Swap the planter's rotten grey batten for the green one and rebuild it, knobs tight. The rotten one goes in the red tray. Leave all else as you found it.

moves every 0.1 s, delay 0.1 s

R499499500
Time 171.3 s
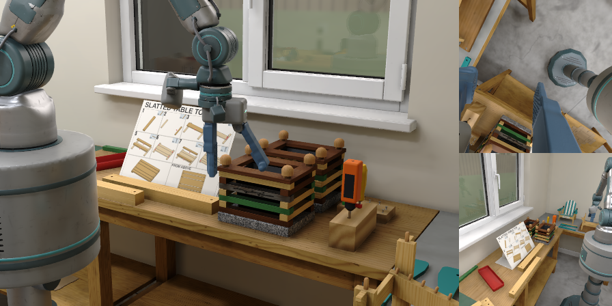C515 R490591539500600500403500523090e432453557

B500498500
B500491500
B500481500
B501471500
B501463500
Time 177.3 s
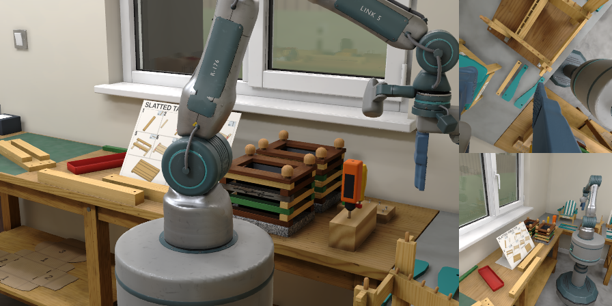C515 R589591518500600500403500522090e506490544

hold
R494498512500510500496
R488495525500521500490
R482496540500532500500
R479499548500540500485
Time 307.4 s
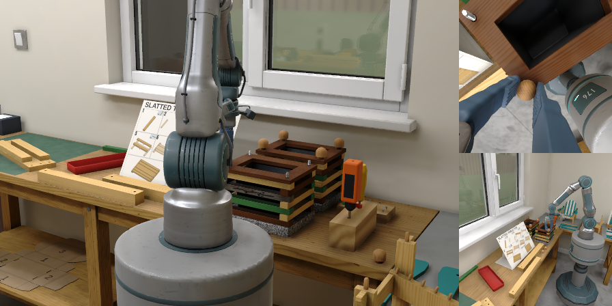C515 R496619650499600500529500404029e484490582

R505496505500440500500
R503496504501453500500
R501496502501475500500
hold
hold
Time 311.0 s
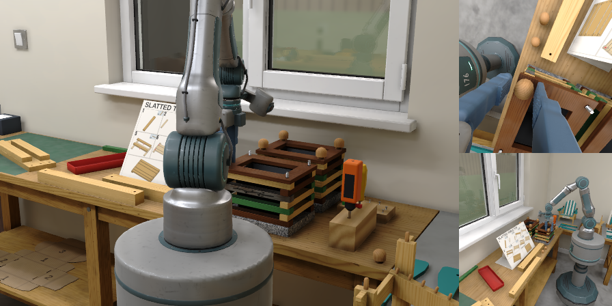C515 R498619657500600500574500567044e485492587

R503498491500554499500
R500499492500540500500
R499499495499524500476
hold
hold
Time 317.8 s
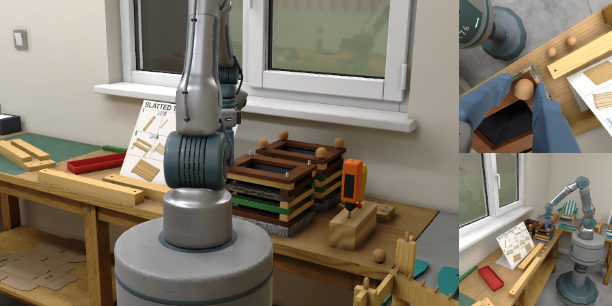C515 R495619659500600500505500600044e484492587

R510499496500563499500
R508499494500563499500
R506499492500563499500
R503499491500555499500
R500499492500541500500
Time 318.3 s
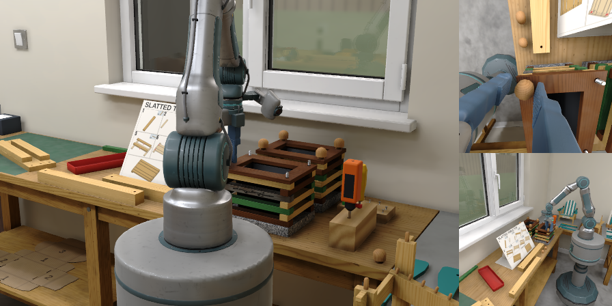C515 R499619656500600500593500536044e485492586

R499499495500524500476
R499499497
hold
hold
R499499498500500500500
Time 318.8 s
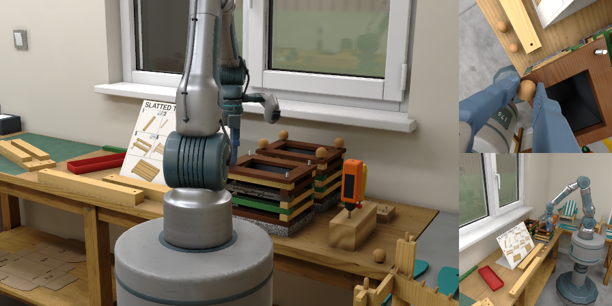C515 R498619655500600500597500523030e485491585

hold
R499498500500487500500
R498498503500464500500
R496498504500447500500
R495498504500440500500
R494497503500439501500
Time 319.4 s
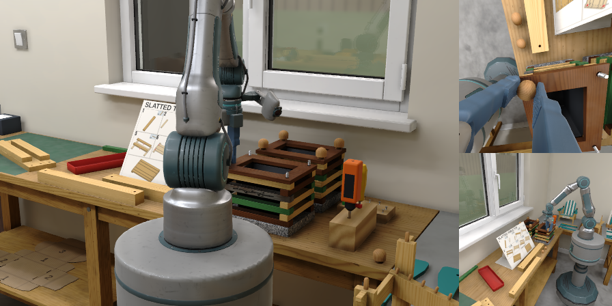C515 R497619657501600500574499567030e485492586

R493497502500438501500
R493497500500439501500
R493497499500439501500
R493497497500439501500
R493497496500439501500
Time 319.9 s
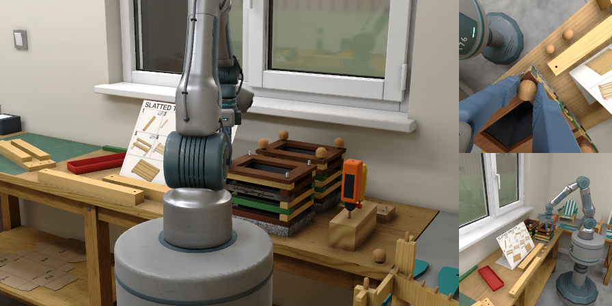C515 R494618658500600500477500597030e484492586

R494497495500439501500
R495497494500439501500
R497497493500440501500
R498497492500440501500
R500497492500440501500
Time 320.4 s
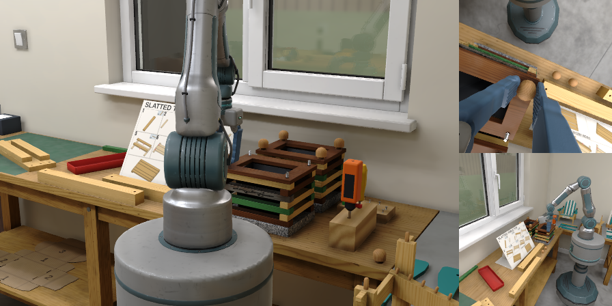C515 R491618654500600500401500516030e483491584

R501497492500439500500
R503496493500439500500
R504496494499440500500
R505496495499440500500
R506496496500440500500
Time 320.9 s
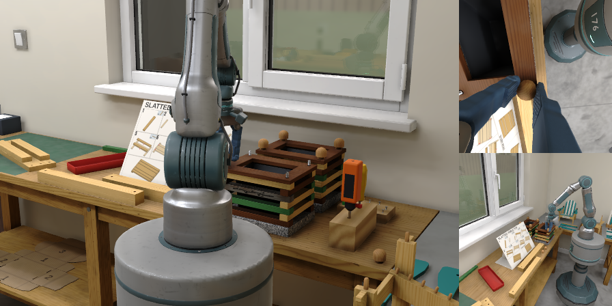C515 R492618651500600500438500421029e483490581

R507496497500439500500
R507496499500439500500
R507496500500440500500
R507496502500440500500
R506496503500440500500
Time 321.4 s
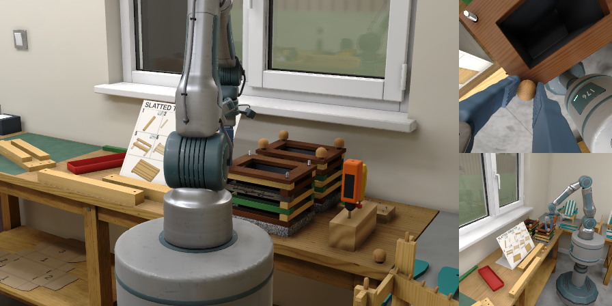C515 R496618650499600499539500408029e484490581

R505496505501440500500
R503496504501452500500
R501496502501475500500
R500496500501493500500
hold
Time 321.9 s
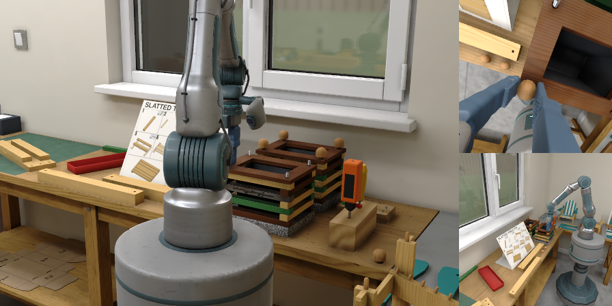C515 R498618652500600499587500450029e485491583

hold
R499496499500500500513
hold
hold
hold
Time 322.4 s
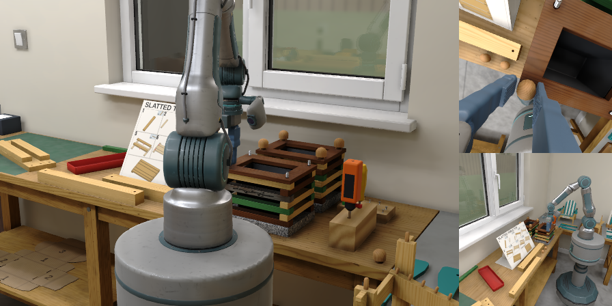C515 R498618652500600499587499450043e485490582

R498499498500512500500
R498501494500535500500
R496502491500552500500
R494501491500559500500
R491499494500559500500
